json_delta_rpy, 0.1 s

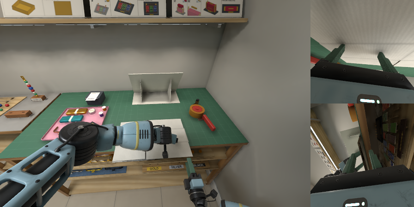R 402 -195 5, 100 0 0, 0 0 -100, 40. L 543 -98 29, 51 -18 -84, 34 94 0, 99. Base. Camera 135 -5 625, 78 -4 -62, -6 -100 0

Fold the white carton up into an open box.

{}
